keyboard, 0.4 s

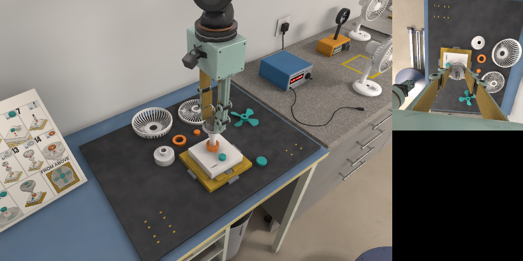R 37 499 570, 0 100 0, -54 0 84, 52. Camera 689, -1 69 72, 100 2 0

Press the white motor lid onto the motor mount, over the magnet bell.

> a25 r21 s10 x8
